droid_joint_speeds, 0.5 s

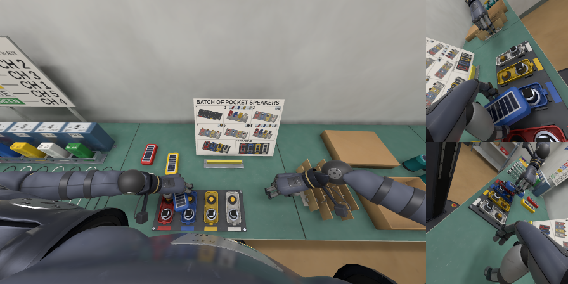R joints 54 70 -88 118 101 -48 -69, 330 -215 88, 0 0 -100, -19 98 0, 52, tips 15 13 124, 24 80 126, 6 80 126, -10 40 66, -21 39 60. L joints 13 76 -66 139 33 -34 10, 256 181 76, 0 0 -100, -47 88 0, 52, tips 14 -13 124, 24 -80 125, 6 -80 125, -10 -42 56, -22 -42 51. Torso joints 760. Base. Camera 121 14 682, 57 11 -81, 20 -98 0

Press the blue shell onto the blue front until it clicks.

[0.00, 0.00, 0.00, 0.00, 0.00, 0.00, 0.00, 0.46, 0.000, 0.000, 0.000, 0.000, 0.000, 0.000, 0.000, 0.000, 0.000, 0.000, 0.000, 0.000, 0.000, 0.000, 0.000, 0.19, -0.25, -0.20, -0.04, 0.35, -0.19, -0.65, 0.61, 0.000, 0.000, 0.000, 0.000, 0.000, 0.000, 0.000, 0.000, 0.000, 0.000, 0.000, 0.000, 0.000, 0.000, 0.000, 0.000, 0.000, 0.000, 0.000]
